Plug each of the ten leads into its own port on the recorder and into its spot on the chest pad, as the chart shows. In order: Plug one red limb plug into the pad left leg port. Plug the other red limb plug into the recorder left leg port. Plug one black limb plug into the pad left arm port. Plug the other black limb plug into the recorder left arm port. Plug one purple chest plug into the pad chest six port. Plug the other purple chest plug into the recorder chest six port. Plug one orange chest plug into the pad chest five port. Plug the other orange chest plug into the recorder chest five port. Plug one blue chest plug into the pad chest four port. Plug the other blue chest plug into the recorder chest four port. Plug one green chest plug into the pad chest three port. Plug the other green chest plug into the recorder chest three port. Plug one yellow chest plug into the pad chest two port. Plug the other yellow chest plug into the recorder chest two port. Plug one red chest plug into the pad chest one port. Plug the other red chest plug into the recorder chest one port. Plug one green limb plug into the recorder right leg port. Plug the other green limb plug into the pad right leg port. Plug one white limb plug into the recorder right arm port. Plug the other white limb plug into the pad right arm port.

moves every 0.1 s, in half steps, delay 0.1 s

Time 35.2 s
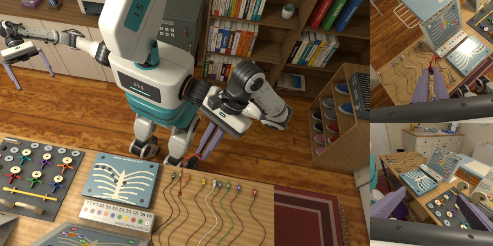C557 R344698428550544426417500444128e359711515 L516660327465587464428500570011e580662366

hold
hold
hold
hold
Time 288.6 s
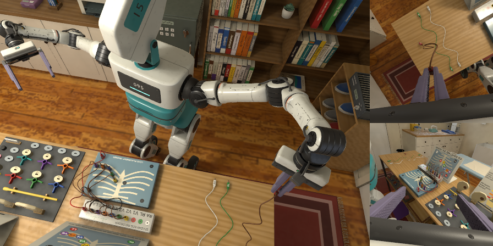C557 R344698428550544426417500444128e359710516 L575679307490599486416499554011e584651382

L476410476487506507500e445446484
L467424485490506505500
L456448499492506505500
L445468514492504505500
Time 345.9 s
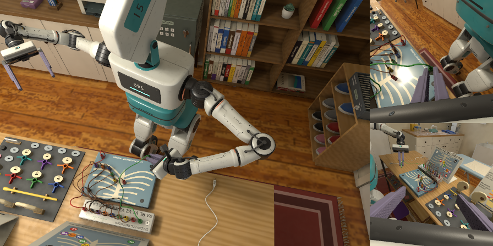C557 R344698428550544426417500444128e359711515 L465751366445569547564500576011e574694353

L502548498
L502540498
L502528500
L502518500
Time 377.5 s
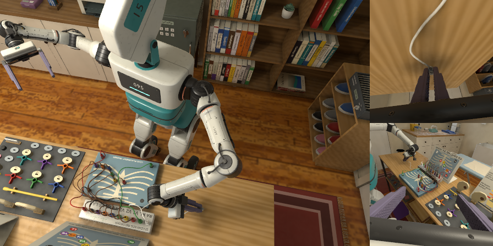C557 R344698428550544426417500444128e359711515 L523774315568574498503500600011e543692334

Re500504498 L467448506502498526500e535462515
L462456505502498532500e541474517
L460460505501498534500e543482519
L458458505501500534500
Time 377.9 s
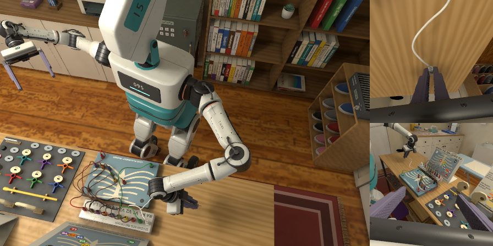C557 R344698428550544426417500444128e359711515 L516762316552585499503500600011e550683337

L457458507501500534500
L457458507501498536500
L458456505501498536500
L458456505501500534500
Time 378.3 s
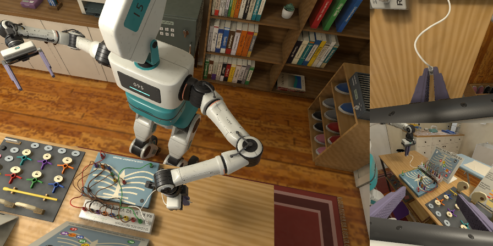C557 R344698428550544426417500444128e359711515 L507753317527596499502500600011e559681342

L457456507501500534500
L455458507501500536500
L453466507501500536500
L451476506501498534500
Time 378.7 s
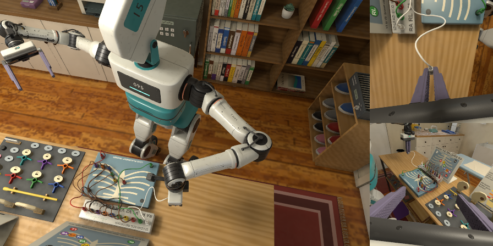C557 R344698428550544426417500444128e359711515 L497743319501600500502500600011e566680346

L445490508501498534500
L441500508499500536500
L439510507499500536500
L439514509501500536500
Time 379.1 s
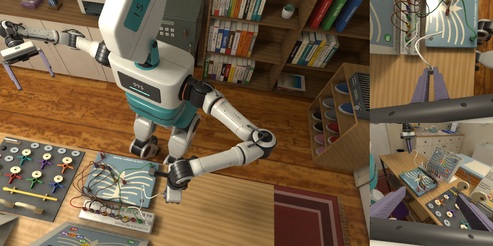C557 R344698428550544426417500444128e359711515 L485740320475597500501500600011e571683350

L437514509501500536500
L437514509499498536500
L439514509499498536500
L441514508499500534500
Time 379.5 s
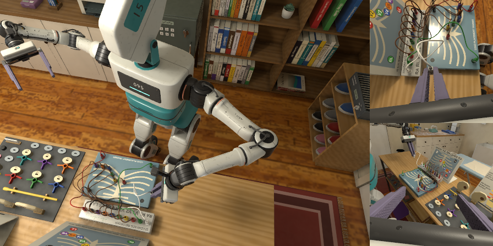C557 R344698428550544426417500444128e359711515 L472743322450587500501500600011e574686352

L449518506500500530500
L459524507500500526500
L473532506501500518500
L484540503499500510500
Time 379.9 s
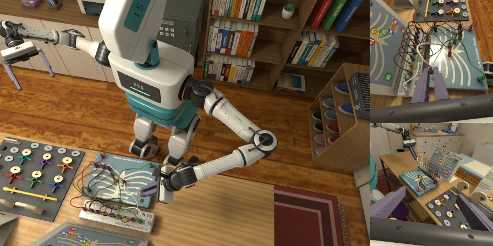C557 R344698428550544426417500444128e359711515 L460747324432573500501500600011e575690353

L492548499
L498550500
L500544500
L502538500
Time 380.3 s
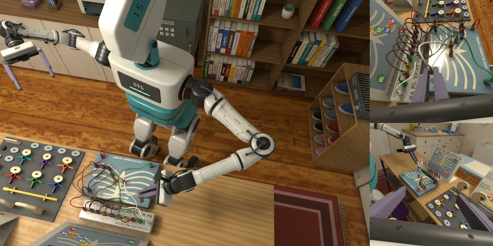C557 R344698428550544426417500444128e359711515 L458757324429570500501500600011e574693352

L502528500
L500516500
L500506500
L500502500
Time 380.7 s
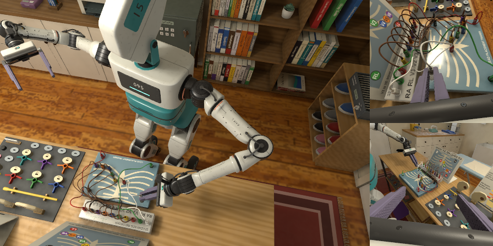C557 R344698428550544426417500444128e359711515 L458763324429570500501500600011e573695351

hold
hold
L502504498
L504508496502500502500
L504514494
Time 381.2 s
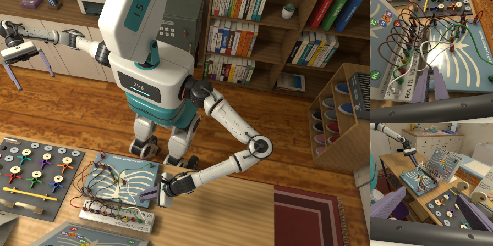C557 R344698428550544426417500444128e359711515 L458764324429570500501500600011e573695351

L504518494500500502500e498498498
L500516498500500502500
L496512500
L496512500
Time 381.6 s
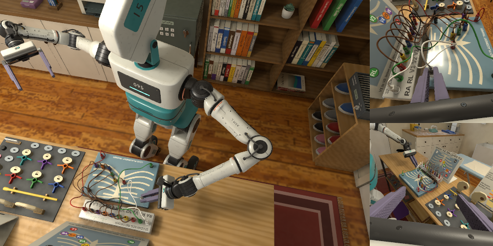C557 R344698428550544426417500444128e359711515 L459767323428569501501500600011e573695351

L496514500
L498516502
L500518502
L502520500
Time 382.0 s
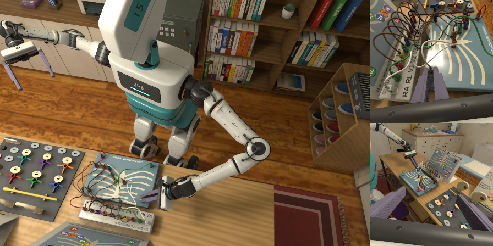C557 R344698428550544426417500444128e359711515 L458770323427569501501500600011e572696350

L502524500
L502522500
L502524500
hold
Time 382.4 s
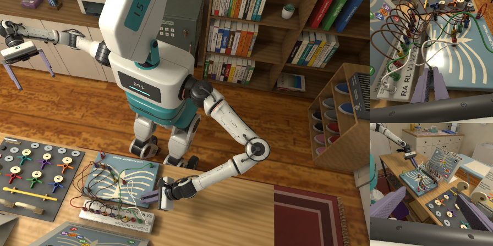C557 R344698428550544426417500444128e359711515 L458772323427568500501500600011e571698350

hold
L502506500
L502496500
L502494500
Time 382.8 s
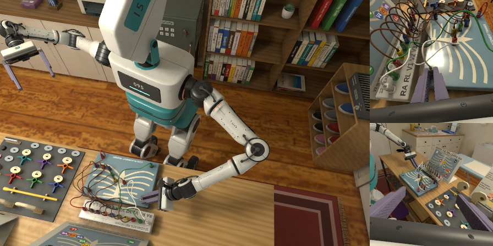C557 R344698428550544426417500444128e359711515 L458773323427568501501500600011e571698350

hold
hold
hold
L502498500
L502500500500500500510
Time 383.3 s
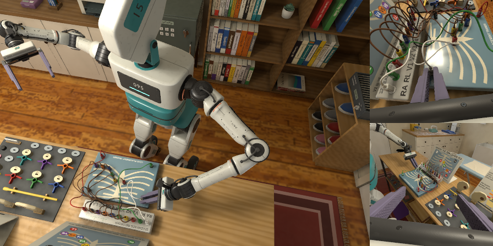C557 R344698428550544426417500444128e359711515 L458773323428569501501500600011e571697350

L502502500500500500509
hold
hold
hold
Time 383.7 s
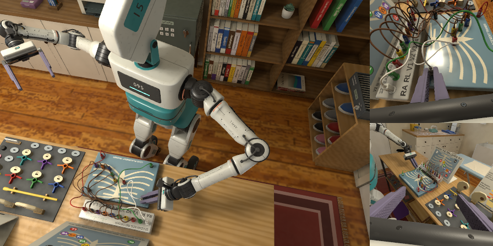C557 R344698428550544426417500444128e359711515 L458773323427569501501500600012e571698350

hold
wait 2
L504494500
L510490501
L518482499
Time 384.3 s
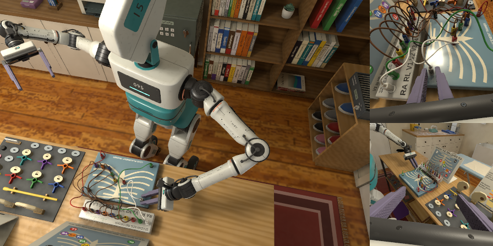C557 R344698428550544426417500444128e359711515 L459773323428569501501500600020e571697350

L524474500
L530466500
L534458501
L532446500
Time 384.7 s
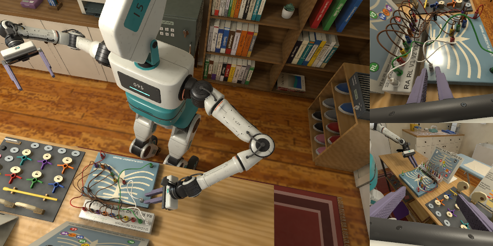C557 R344698428550544426417500444128e359711515 L464767323428569500500500600020e576695354

L528434500
L522420500
L516410501500498498540
L508412507500494496500
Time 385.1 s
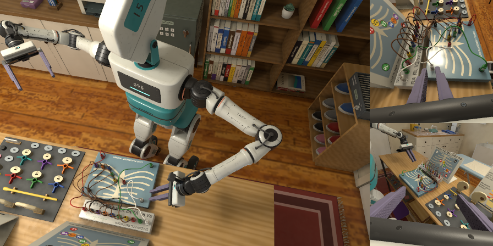C557 R344698428550544426417500444128e359711515 L470753323428569500500500600020e582691361

L501420510500486494500
L493430517503478492500
L484438523503474490500
L480446527503470488500
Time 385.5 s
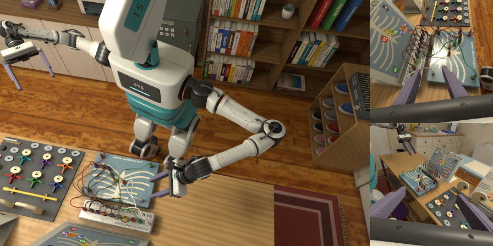C557 R344698428550544426417500444128e359711515 L471735326431572493490500599060e584689364

L482448527503466486500
L482448529505466486500e461472457
L482446529505466488500
L482446529505466488500
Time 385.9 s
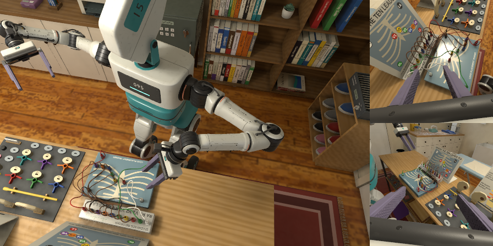C557 R344698428550544426417500444128e359711515 L467723332442579479466500594060e579685357

L482450529507466488500
L484454527507470488500
L486460525507474490500
L491472519506480494500
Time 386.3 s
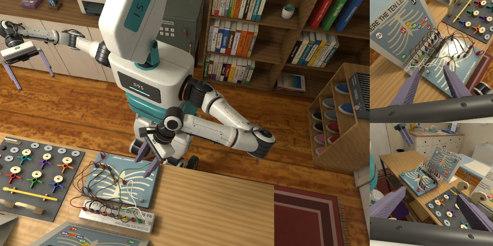C557 R344698428550544426417500444128e359711515 L463712338456584470444501583060e565675346

L495482512504488496500
L498492504
hold
hold
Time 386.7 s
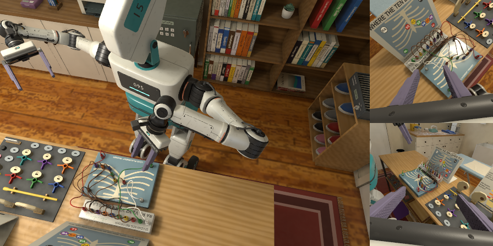C557 R344698428550544426417500444128e359711515 L462707340462587468436500577060e557669343

hold
hold
hold
hold
